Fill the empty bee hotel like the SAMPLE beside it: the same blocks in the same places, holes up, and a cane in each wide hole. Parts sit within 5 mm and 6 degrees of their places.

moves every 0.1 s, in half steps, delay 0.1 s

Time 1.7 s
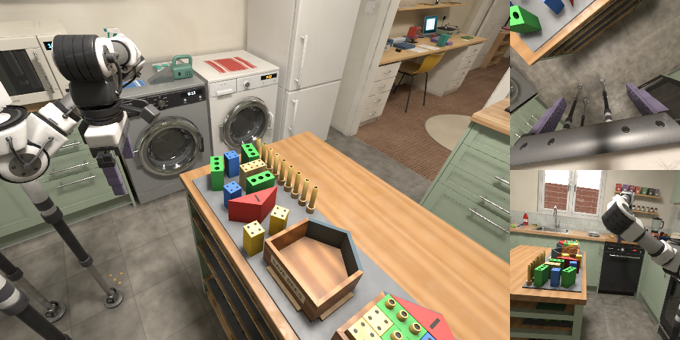C539 R436591357500600500522500402110e411558440

hold
B501498501
B503494504
B506489509
B510483513
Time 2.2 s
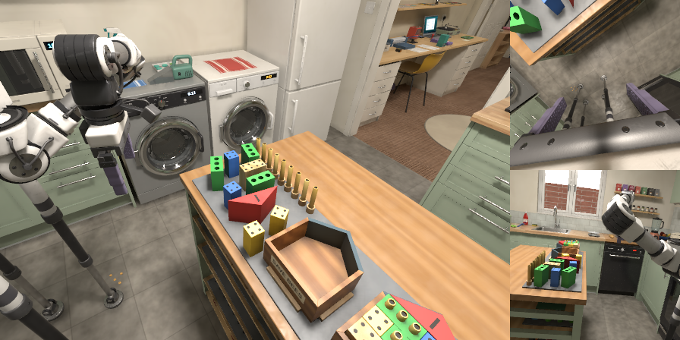C539 R437591356500600500523500403110e412558440

B514477518
B517472521
B519467525
B522464528
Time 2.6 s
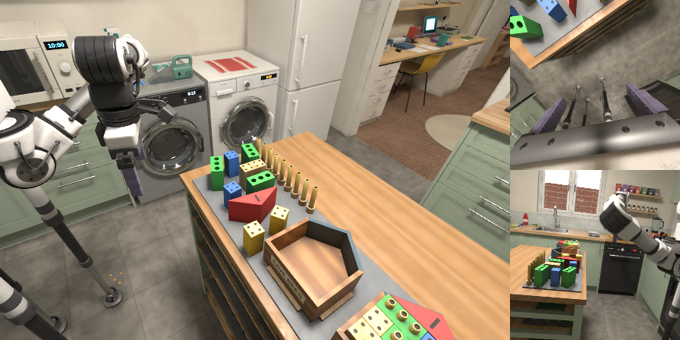C539 R446591355500600500528500404110e416558437

B524460531
B525458532
B526456534
B527456534
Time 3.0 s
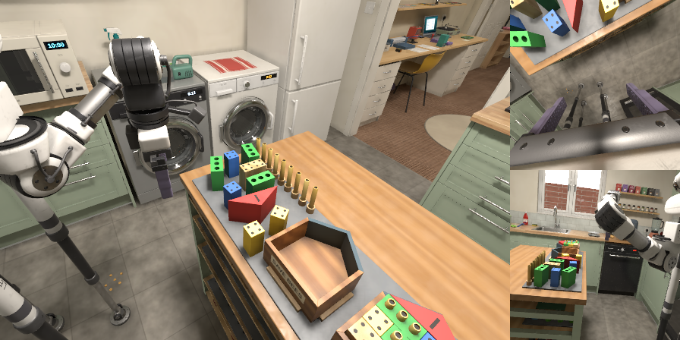C539 R460591355500600500537500407110e423558434

B527456535
B527457534
B526458533
B524460531
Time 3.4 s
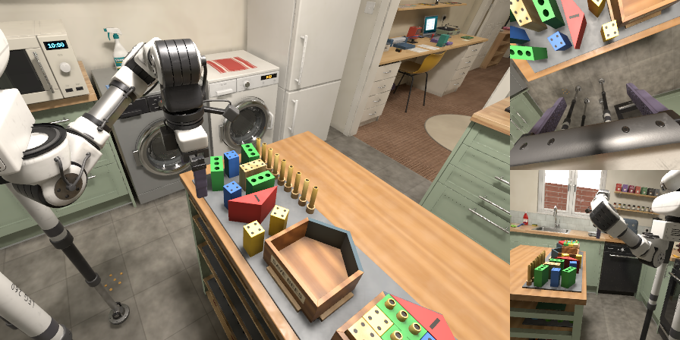C539 R476591356500600500546500411110e431558431

B522463528
B520466526
B517471522
B514476519
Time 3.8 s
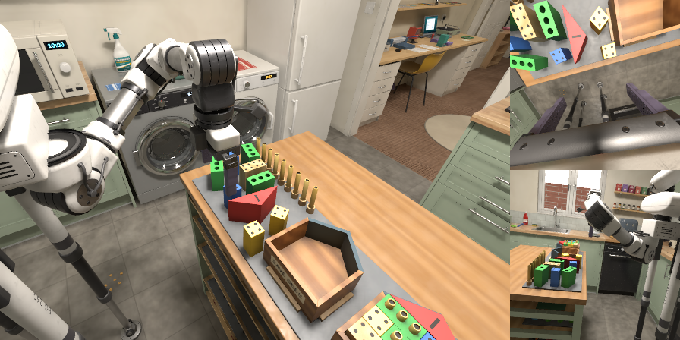C539 R488591357500600500552500415110e437558429

B511481514
B508487510
B504493505
hold
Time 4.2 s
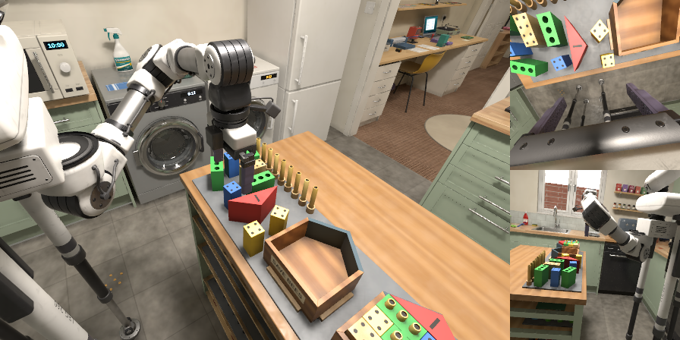C539 R493591358500600500555500416110e440558428

hold
hold
hold
R498504515500498500460
R496506537500496500460
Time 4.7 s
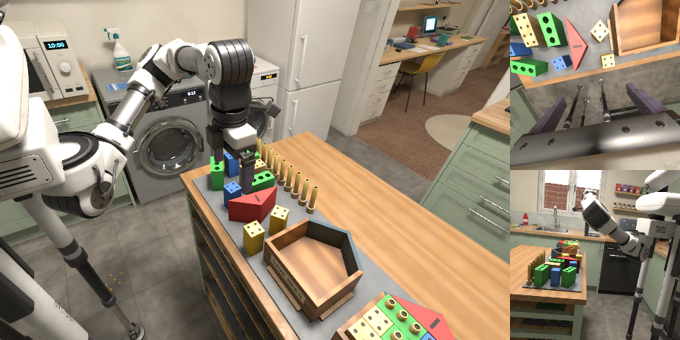C539 R492591358500600500555500416110e439559428

R496512570500492500460
R494518596500490500500
R492526611500488500500e426542537
R493534607500488500460e413518524
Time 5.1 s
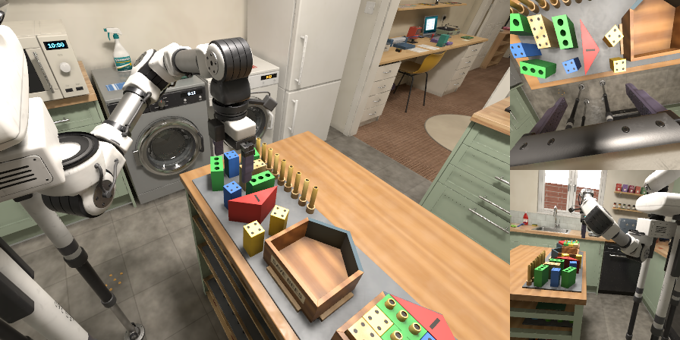C539 R491594373500600499559499420093e428566435

R493540581502492501465e427508516
R495546554502494501500e455514511
R499554525
R500560508
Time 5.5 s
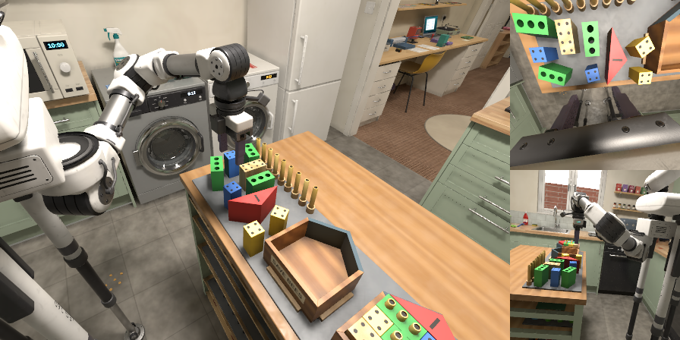C539 R490603389500600500564500423051e417570438

R500564500
R500564500
R500558500
R500550500
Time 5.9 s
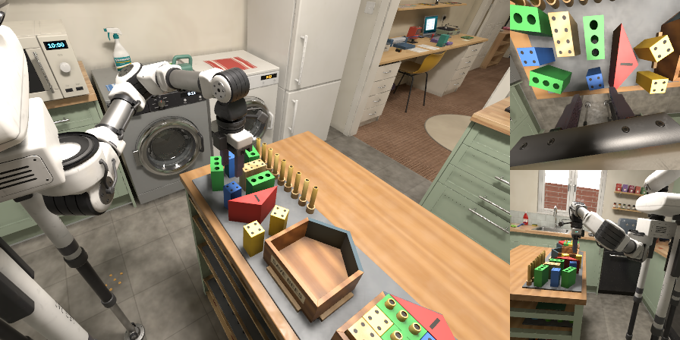C539 R490615389499600500564501423051e417576440

R499540498
R499530498
R500520500
R500512500499500498500
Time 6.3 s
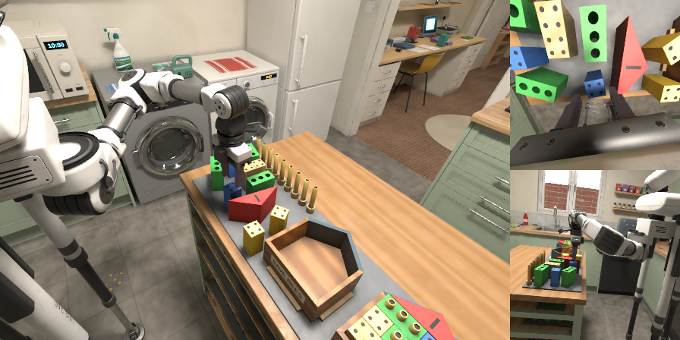C539 R490623389500600500564501423051e417579441

R500506500
hold
hold
R500510500
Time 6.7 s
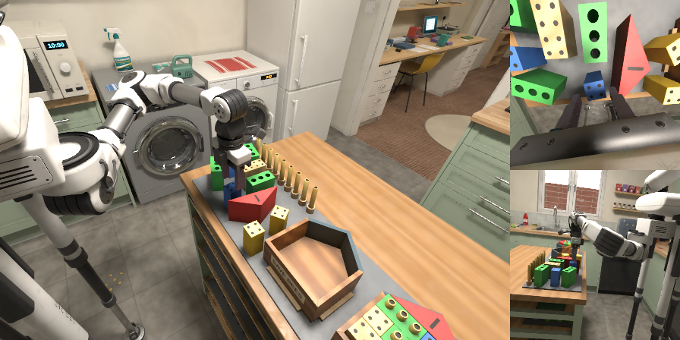C539 R490624389500600500564500423051e416580441

R502518499500502500500
R502526499
R500526500
R500522500
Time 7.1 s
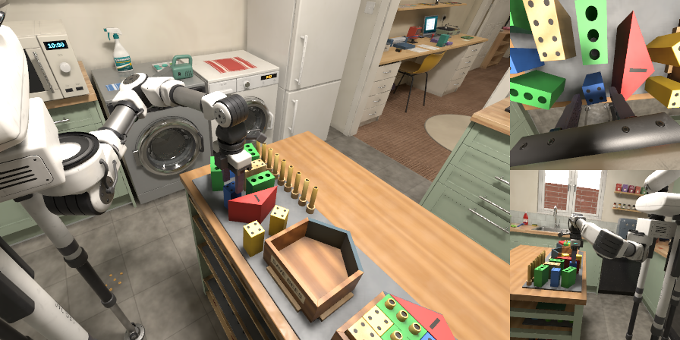C539 R490629389500600500563500423051e417582441

R500514500
hold
hold
R500500500
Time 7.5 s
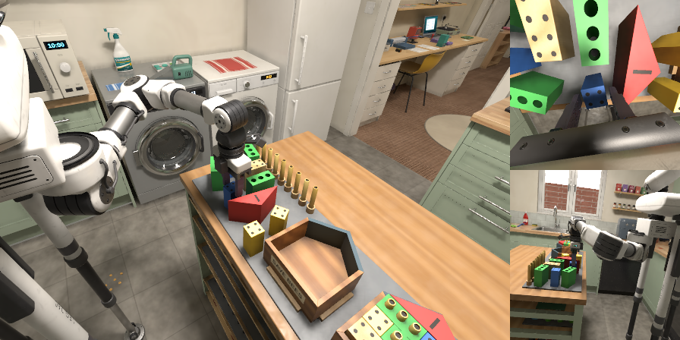C539 R490631389500600500563500423051e417583442

hold
hold
R500500500500500500477
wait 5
R500490500
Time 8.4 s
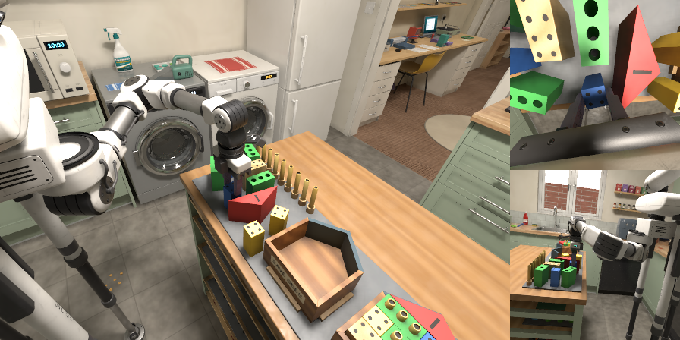C539 R490631389500600500563500423038e417583442

R500472500
R501442502
R501412502
R501400498
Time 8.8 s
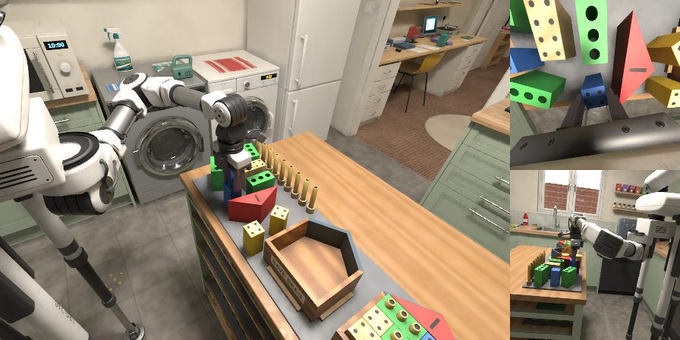C539 R490623389501600500563500423038e417578441

R508408491
R520432477500502500500e532454482
R539458455e556458479
R559480432500504500500e583462471
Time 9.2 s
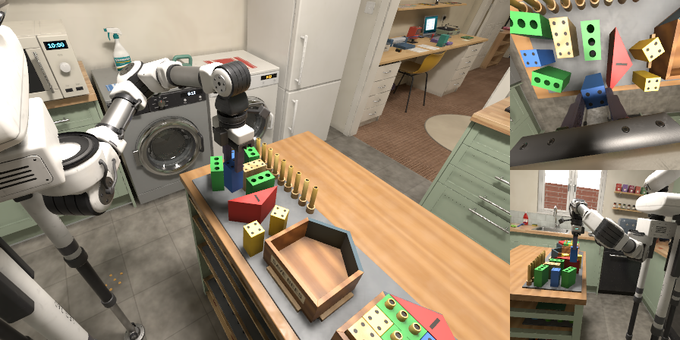C539 R493606386500600500563500422038e423569437

R574494415500504500500
R580500407500506500500
R581500402
R581500402499504498500
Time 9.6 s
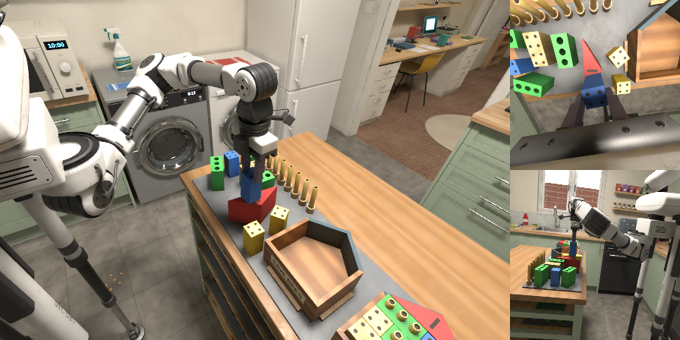C539 R507605369500600500560500420038e445563428

R582500404499504498500
R584502404499506498500
R584502404500506500500
R584502404500506500500
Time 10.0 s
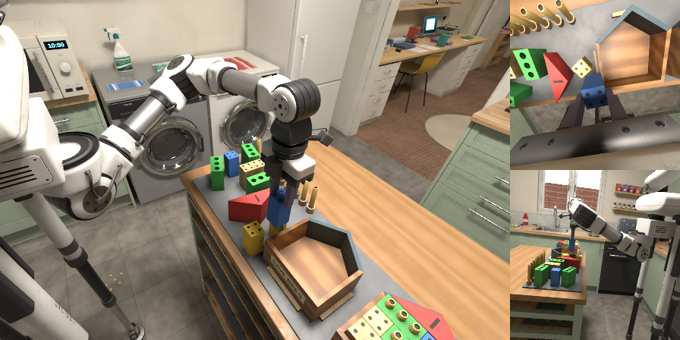C539 R524605349500600500558500418038e466561413

R584500404
R577500410499504498500
R570502420499504498500
R555506439499504498500
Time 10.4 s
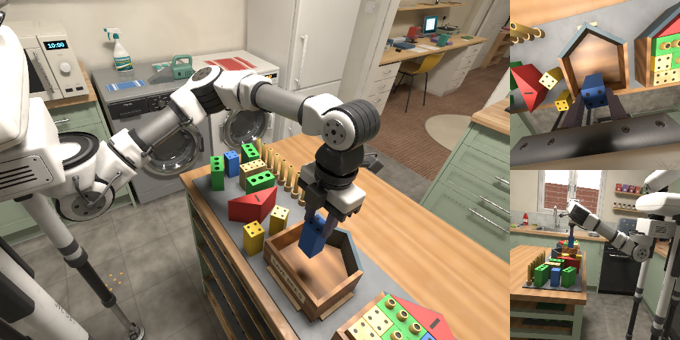C539 R540604331500600500555500416038e482562395

R536510460
R519518480
R508522493
R502522499
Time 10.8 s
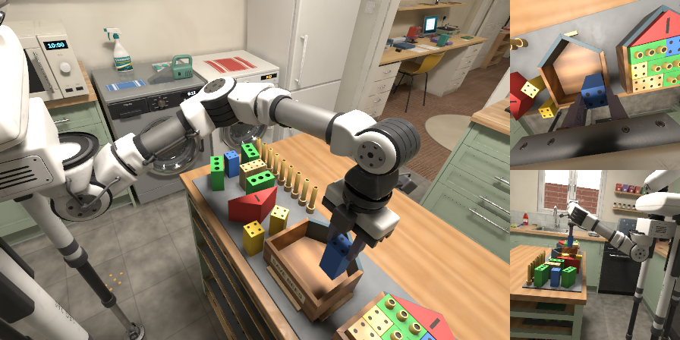C539 R547607323500600500554500416038e486564389

R501516502
R501510502
hold
hold
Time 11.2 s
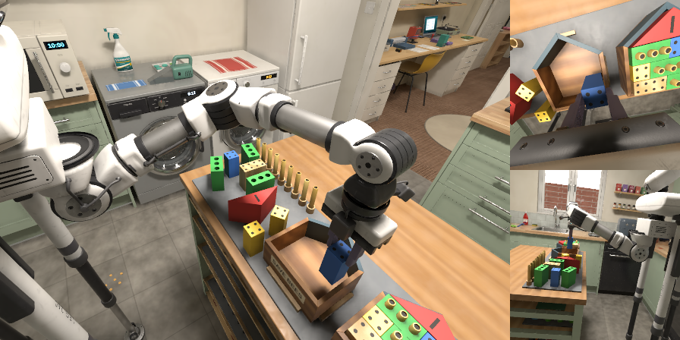C539 R547610323500600500554500416038e486566389

hold
R499510498e498498501
R499524496
R501550496
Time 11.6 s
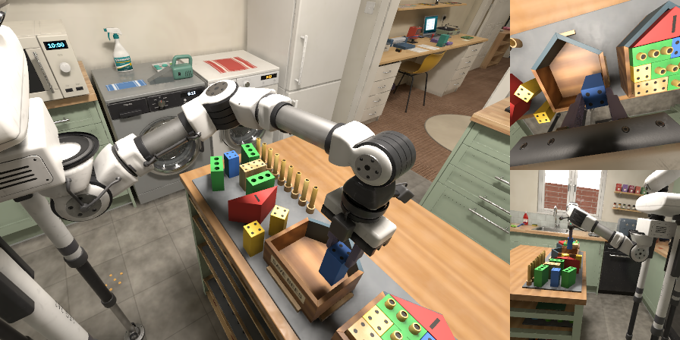C539 R547612323500600500554500416038e486566390

R501572498
R501576498
R501560498
R501536498
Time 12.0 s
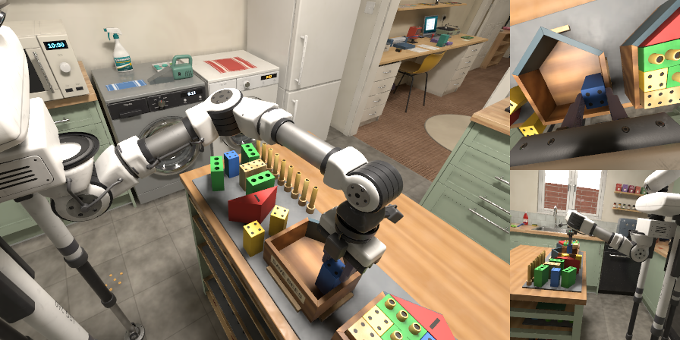C539 R547626323500600500554500416038e488572391

R499518498
hold
hold
hold
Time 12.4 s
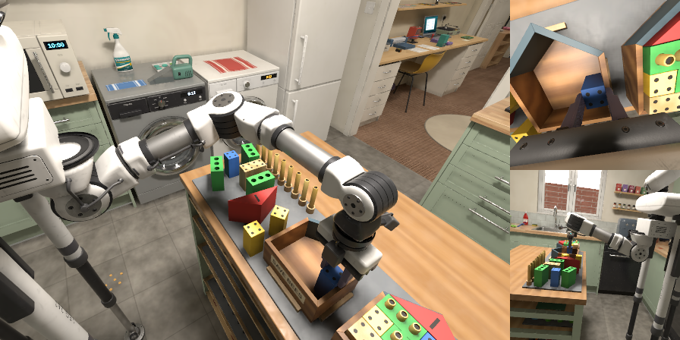C539 R547628322501600500554500416038e488573391

R500502500500500500513
hold
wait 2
R500500500
hold
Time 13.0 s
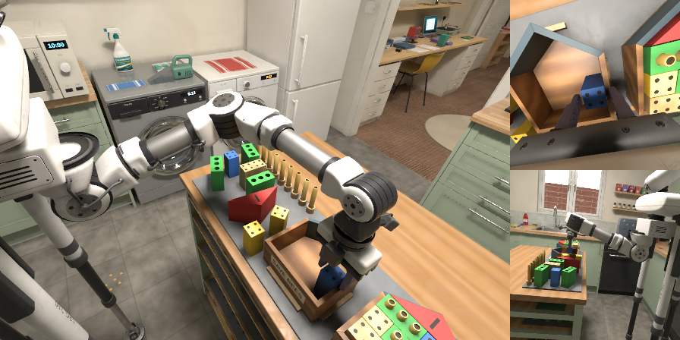C539 R547628322501600500554500416051e488573391

R500488500
R500472500
R497464509500498500500
R487468525500492500500
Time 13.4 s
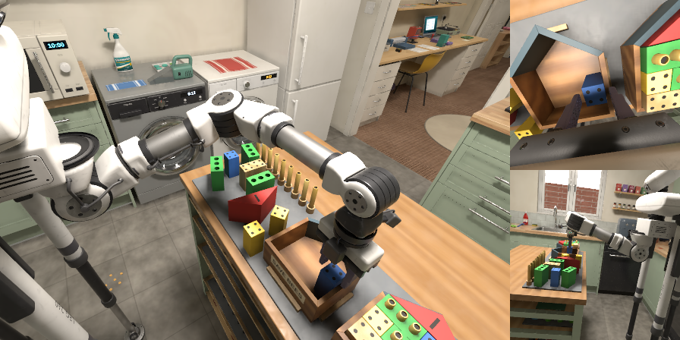C539 R547624323501600500554500416051e488571391

R472480552500480500500
R455492580500468500500
R442498603500460500500e435500597
R435498616499456502500e425512604
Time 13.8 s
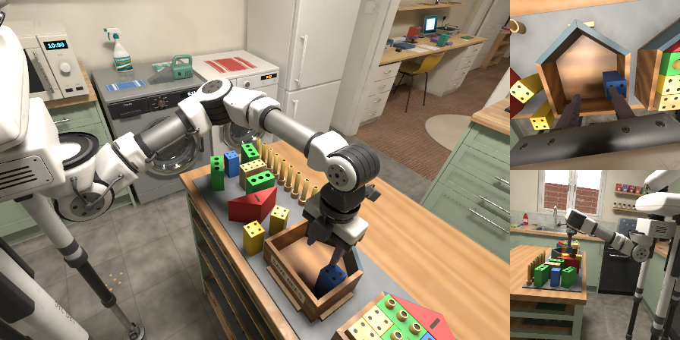C539 R539621337501600500570499428051e478568405

R435500618499456502500e415510599
R437500615501456502500
R444500598500462500500
R458502575500472500500
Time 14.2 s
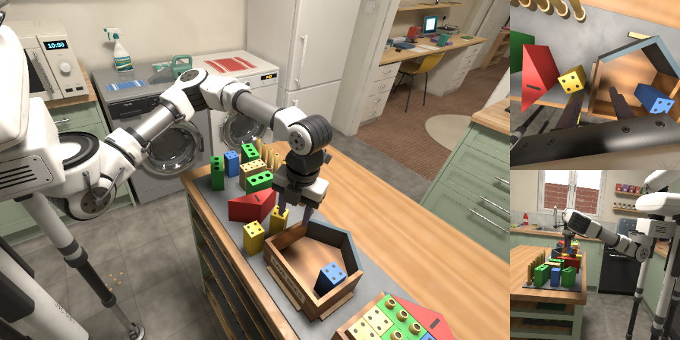C539 R526621360501600500588499452051e460569422

R475510547501482502500
R488518522
R497522505
R500518500
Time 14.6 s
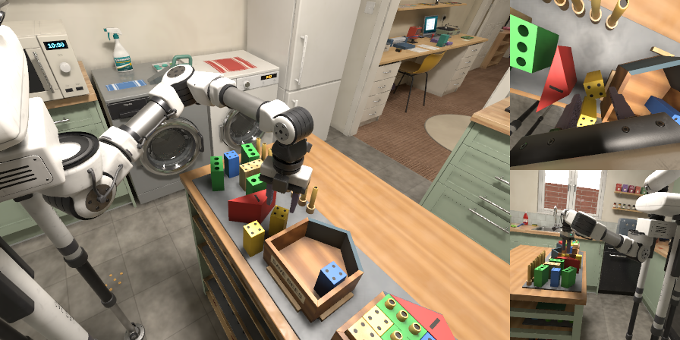C539 R523624366500600500591500459051e455570426

R500510500
R500504500
hold
hold
hold
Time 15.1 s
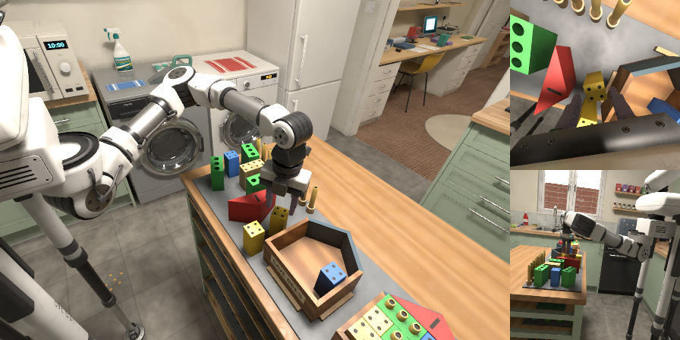C539 R523626366500600500591500459051e455571426

R500508500
R499518498
R499526498
R500526500
R500518500
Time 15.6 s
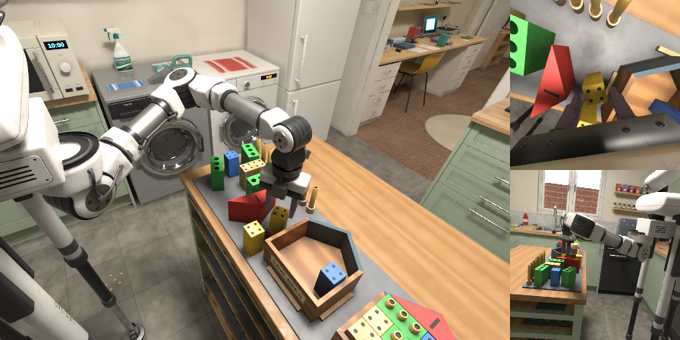C539 R523629366500600500591500459051e455573427

hold
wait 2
R500500500500500500477
hold
hold
